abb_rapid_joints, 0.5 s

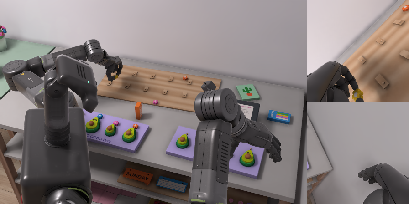R joints 122 40 -69 97 -100 103 -126, 518 -176 328, 0 0 -100, 100 0 0, 96, tips 15 -12 123, 21 106 124, 4 106 125, -13 107 122, -28 104 102. L joints 108 124 -94 116 62 -67 45, 267 635 52, 0 -1 -100, -66 -75 0, 8, tips 18 -30 107, 18 -62 108, 6 -43 66, -10 -41 59, -21 -41 53. Torso joints 180. Base. Camera 173 -760 1034, 14 76 -63, 98 -21 -3
T_ROB_R: MoveAbsJ [121.8,39.8,-68.5,96.6,-100.1,103.0,-126.5], vmax, fine, tool0;
T_ROB_R: g_MoveTo 96.0;
T_ROB_R: Set_thumb [14.9,-12.0,123.1];
T_ROB_R: Set_index [21.1,105.6,124.2];
T_ROB_R: Set_middle [3.9,106.3,125.3];
T_ROB_R: Set_ring [-12.5,106.7,121.6];
T_ROB_R: Set_little [-28.2,104.4,102.2];
T_ROB_L: MoveAbsJ [108.2,124.3,-94.1,116.4,62.0,-67.4,44.9], vmax, fine, tool0;
T_ROB_L: g_MoveTo 7.6;
T_ROB_L: Set_thumb [17.9,-30.2,106.7];
T_ROB_L: Set_index [17.7,-62.3,108.1];
T_ROB_L: Set_middle [6.2,-43.4,66.0];
T_ROB_L: Set_ring [-10.2,-40.9,58.7];
T_ROB_L: Set_little [-21.2,-40.8,53.2];
Set_torso [179.6];
Set_base [0.0,0.0,0.0];

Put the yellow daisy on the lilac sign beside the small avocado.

T_ROB_R: MoveAbsJ [121.8,39.7,-68.6,96.5,-100.1,102.9,-126.5], vmax, fine, tool0;
T_ROB_L: MoveAbsJ [108.5,116.9,-91.3,125.8,68.5,-68.2,38.3], vmax, fine, tool0;
T_ROB_L: g_MoveTo 0.0;
T_ROB_L: Set_thumb [16.9,-33.3,104.6];
T_ROB_L: Set_index [18.8,-56.3,105.1];
T_ROB_L: Set_middle [6.2,-44.3,64.5];
T_ROB_L: Set_ring [-10.2,-41.9,57.6];
T_ROB_L: Set_little [-21.3,-41.3,52.1];
